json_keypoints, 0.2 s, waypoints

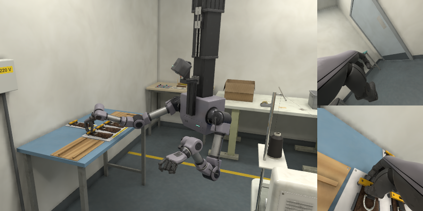R 641 -590 30, 1 1 -100, 41 -91 -1, 15, tips 12 30 124, 21 58 126, 5 61 125, -12 43 56, -28 40 51. L 549 301 72, 47 0 -88, -88 0 -47, 23, tips 15 -20 108, 23 -72 109, 5 -44 74, -11 -40 66, -27 -37 60. Base. Camera 1239 1197 773, -56 -78 -28, -82 58 1
{"right": {"points": [640.1, -591.7, 150.3, 633.9, -574.6, 30.4, 648.4, -606.4, 30.2], "thumb": [11.9, 29.6, 124.3], "index": [21.4, 58.3, 125.9], "middle": [5.0, 60.8, 124.7], "ring": [-11.8, 42.9, 56.1], "little": [-27.8, 40.4, 51.3]}, "left": {"points": [492.1, 301.3, 177.5, 529.5, 301.3, 61.5, 567.5, 301.3, 81.7], "thumb": [15.2, -20.0, 108.1], "index": [23.2, -72.1, 109.4], "middle": [5.0, -43.8, 74.0], "ring": [-11.3, -39.8, 66.1], "little": [-27.0, -37.4, 59.7]}, "base": [0.0, 0.0, 0.000]}

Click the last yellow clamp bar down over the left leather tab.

{"right": {"points": [640.2, -591.1, 151.0, 631.0, -568.6, 31.2, 650.7, -611.2, 30.9], "thumb": [13.4, 24.1, 123.7], "index": [22.4, 68.3, 124.9], "middle": [5.0, 69.9, 124.2], "ring": [-11.8, 41.4, 60.6], "little": [-27.8, 39.4, 54.3]}, "left": {"points": [492.2, 301.4, 177.9, 529.6, 301.3, 61.8, 567.7, 301.3, 82.1], "thumb": [14.9, -20.1, 108.4], "middle": [5.0, -43.8, 74.1], "ring": [-11.6, -39.8, 65.5], "little": [-27.2, -37.3, 59.7]}, "base": [-0.2, -0.4, -0.001]}
